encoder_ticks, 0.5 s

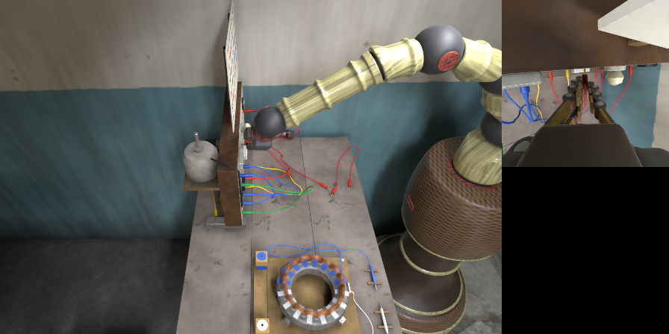R joints -9 30 28 59 -42 64 26, 789 -48 218, 18 -58 -79, -1 -81 59, 9. Torso joints 229. Base. Camera 764 782 984, 3 -68 -73, -100 -1 -3
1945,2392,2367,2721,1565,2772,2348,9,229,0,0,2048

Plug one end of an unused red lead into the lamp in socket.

1946,2407,2359,2705,1564,2775,2343,0,229,0,0,2048
